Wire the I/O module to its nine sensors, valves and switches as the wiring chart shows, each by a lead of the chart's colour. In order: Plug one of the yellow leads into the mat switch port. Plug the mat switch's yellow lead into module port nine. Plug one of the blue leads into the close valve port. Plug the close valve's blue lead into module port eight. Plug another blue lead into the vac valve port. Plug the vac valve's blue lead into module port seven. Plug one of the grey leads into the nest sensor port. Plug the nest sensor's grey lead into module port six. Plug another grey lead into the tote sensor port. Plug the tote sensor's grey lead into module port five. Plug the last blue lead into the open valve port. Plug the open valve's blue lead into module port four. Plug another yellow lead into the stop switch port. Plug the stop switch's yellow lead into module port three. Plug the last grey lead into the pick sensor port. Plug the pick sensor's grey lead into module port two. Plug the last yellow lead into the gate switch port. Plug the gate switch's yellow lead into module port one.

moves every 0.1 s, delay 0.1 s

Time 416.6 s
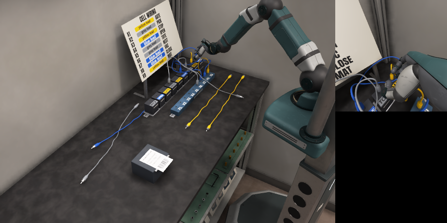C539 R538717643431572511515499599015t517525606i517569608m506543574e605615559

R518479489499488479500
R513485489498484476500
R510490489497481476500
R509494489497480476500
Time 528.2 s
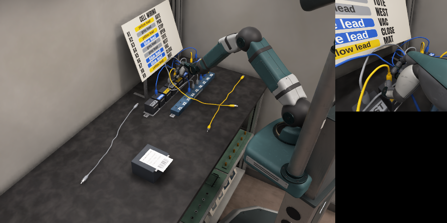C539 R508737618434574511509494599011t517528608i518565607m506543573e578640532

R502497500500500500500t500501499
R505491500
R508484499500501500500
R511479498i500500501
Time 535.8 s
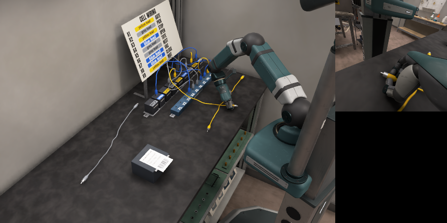C539 R584758571547588494488500401001t518534605i519557607m506543572e587652545

R500493500t501515493i503486492m500500497
R500485500t500510496i502489495m500500497
R500475500t500506498i501493497m500500497
R500471500m500500497
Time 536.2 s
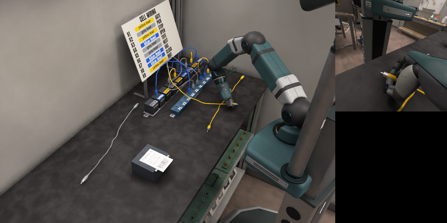C539 R584752571547588494488500401001t518534606i518557608m507544569e587648543

R500480500t501507497m500500497
Rm500500497
R500499500
Rm500501497
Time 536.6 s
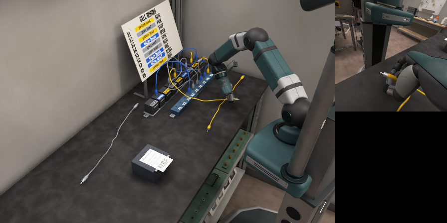C539 R584747571547588494488500401001t518534606i518557608m507544565e588645541

R499495500502501500500
R497473501511504500500
R494450500521507502500
R490446498527508504500t501508496i502492496
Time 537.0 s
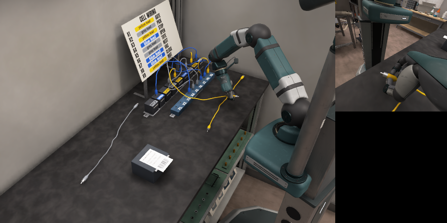C539 R583739572546589502484511402002t518534606i518557608m507545563e589639538

R484456496528509505500t501507496
R476471496528509507500
R472483495528509509500
R471490494527509512500t501509496i501491495
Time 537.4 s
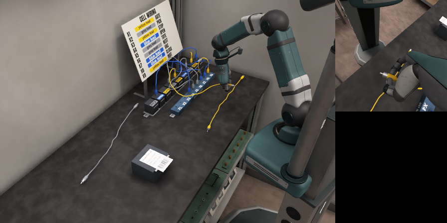C539 R572722571539584537466551421002t518534606i520557608m507545563e596614513

R471493494526509515500t501510495i501489494
R470494494524509517500t501512493i501488492
R469494493523509519500t502514492i502486491
R467494493521509521500t503516491i502485490
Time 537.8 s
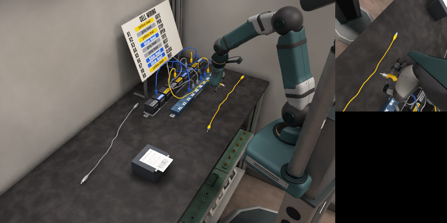C539 R559718569527574561442563448001t517534606i522556607m507545563e601607498

R466494492519509523500t503516490i499485490
R466495492518508525500
R467496493516507526500i503485491
R466497495514506527500
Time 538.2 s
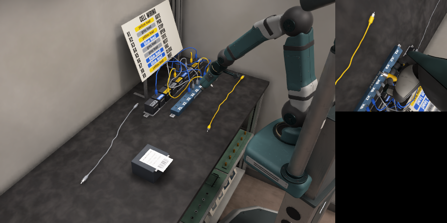C539 R545715567511563577417548473001t518534606i520557607m507545563e603604491

R465501499513506528500
R461509511511506527500
R459518523509505525500
R463528530507505520500
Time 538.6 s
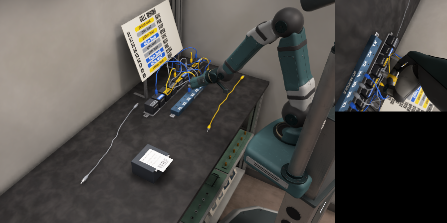C539 R531717570498553585403519485001t518535606i519557607m507545563e597607495

R471533530505504515500
R482533524504503509500
R491532517502502504500
R497532512
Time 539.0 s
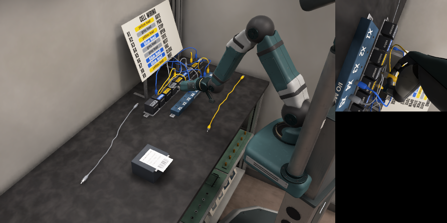C539 R520729582493546588400501491001t518535606i519557607m507545563e581620512

R500529509501501501500t502514492i503486492
R501518505t502513493i502488493m500501499
R501506501500500500500t502509496i502491496
Rt501507497i500493497
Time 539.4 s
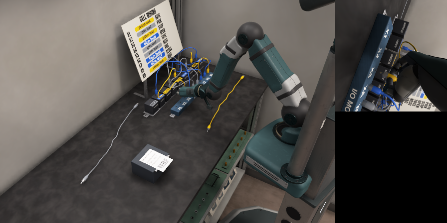C539 R520739585494545589400500493001t518534606i522557608m507545562e575629519

Rt502507496i498493496
hold
hold
R500500500
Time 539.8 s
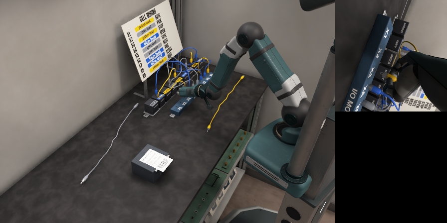C539 R520739585494546589400500493002t519534606i520557608m507546562e575629519

R500501500
R499505501
R498509502
R498510502
R499508500
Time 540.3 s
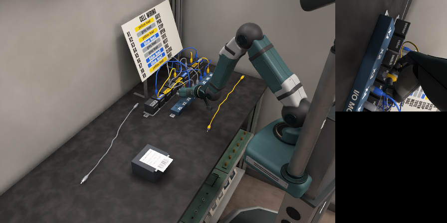C539 R520741585494546589400500493002t519534606i520557608m507546562e574631520

R501505498
R502503498t501508496i500492496m500500501
Rt502510495i501490495
Rt502511494i501489494
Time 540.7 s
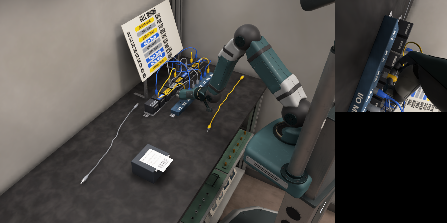C539 R520743585494545589400500493002t518534606i519557608m507545562e573632521

Rt502513493i502487493
Rt503515491i503486491
Rt503517490i503485490
R502502499i502484489
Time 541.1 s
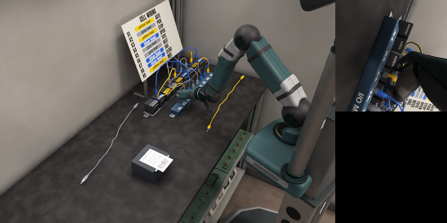C539 R520743585493545589400500493002t518534606i520557608m507546563e573632521

Ri503485490
R501505499t503516491
R501509499
R501512499
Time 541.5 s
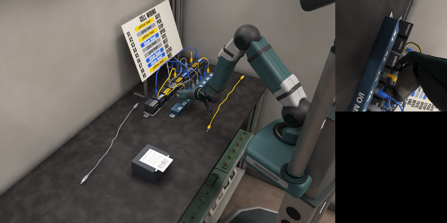C539 R520743585493545589400500493002t518534606i519557608m507546563e572633521

R501514499
hold
Rt502516491i503484490
R501504500
